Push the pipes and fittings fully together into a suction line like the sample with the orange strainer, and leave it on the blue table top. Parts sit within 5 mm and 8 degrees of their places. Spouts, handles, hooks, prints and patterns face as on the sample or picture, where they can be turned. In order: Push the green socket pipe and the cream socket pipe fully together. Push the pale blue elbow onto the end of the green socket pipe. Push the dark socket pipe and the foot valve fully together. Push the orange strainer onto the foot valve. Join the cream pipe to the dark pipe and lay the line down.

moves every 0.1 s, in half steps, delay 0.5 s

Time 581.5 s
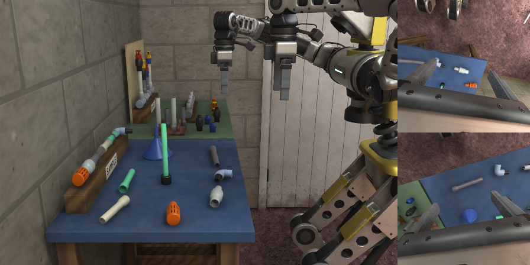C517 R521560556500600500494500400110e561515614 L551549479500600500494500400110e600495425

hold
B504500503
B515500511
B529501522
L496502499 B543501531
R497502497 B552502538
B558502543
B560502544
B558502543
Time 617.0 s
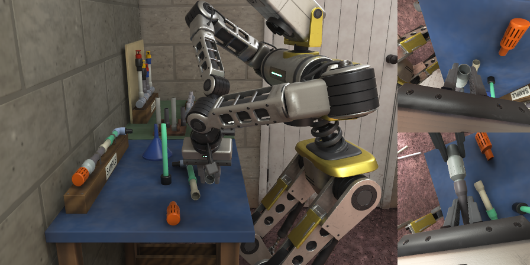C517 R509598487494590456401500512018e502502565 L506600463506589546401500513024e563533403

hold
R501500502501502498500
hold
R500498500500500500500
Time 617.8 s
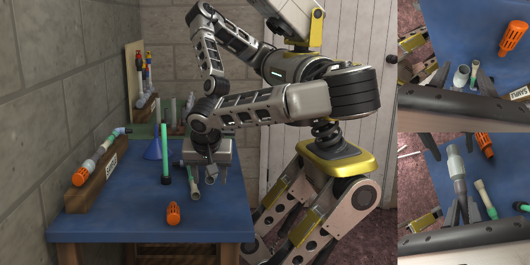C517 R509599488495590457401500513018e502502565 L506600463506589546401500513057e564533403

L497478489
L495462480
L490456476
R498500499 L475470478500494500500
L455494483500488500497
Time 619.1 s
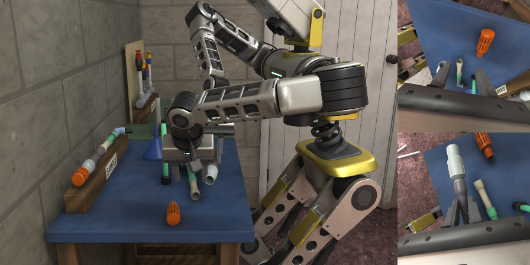C517 R509599488494590457401500513018e502502565 L492597455501589546400500501054e558532405

hold
hold
L502516501
L502532501
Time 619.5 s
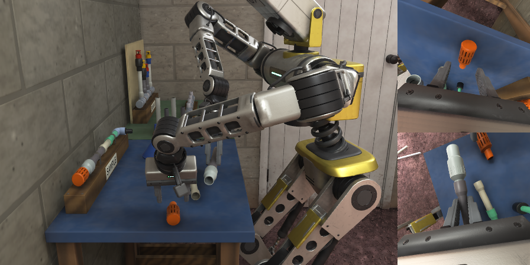C517 R509599487495590456401500513018e502502565 L483608453497589546400500492054e550535408

L500546500
L500548500
L500532500
L500512500
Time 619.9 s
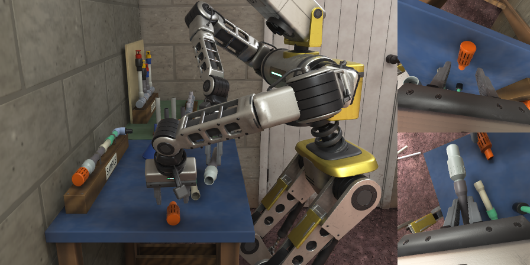C517 R509599487495590456401500513018e502502565 L483608453496589546400500492054e550535408

hold
hold
L500500500500500500460
L500500500500500500460
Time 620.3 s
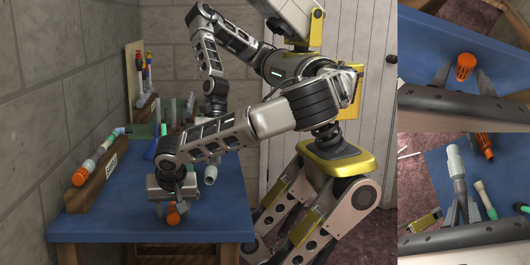C517 R509599487495590456401500513018e502502565 L483618454497589546400500492054e548539409

L500500500500500500460
L500500500500500500469
hold
hold
hold
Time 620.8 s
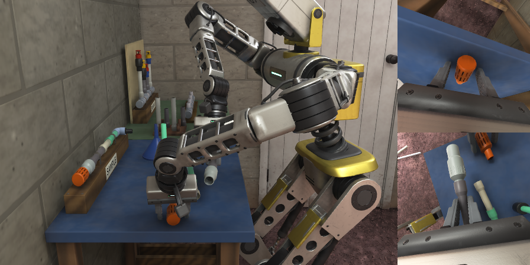C517 R509599487495590456401500513018e502502565 L483618454496589546400500492054e548540409

hold
L500488500
L502474499
L503454497500502500500
L510440494500504500500
L529434485500508500500
L551440473500514500500
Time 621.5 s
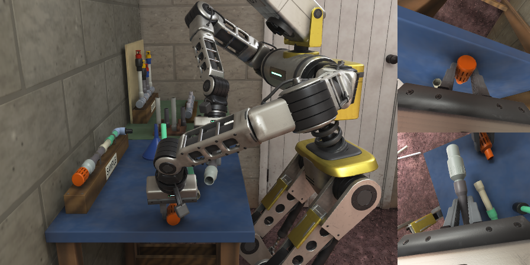C517 R509599487495590456401500513018e502502565 L483618454496589546400500492031e548540409

L570460464501520498500
L577480464501524498500
L564492481500520500500
L544498500500512500500
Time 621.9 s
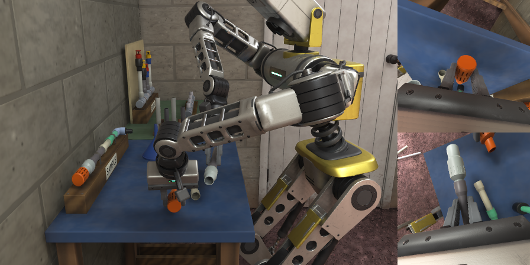C517 R509599487495590456401500513018e502502565 L485608452497589546400500494031e551536408

L524500511501506498500
L508502515e498494501
Le498490501
hold
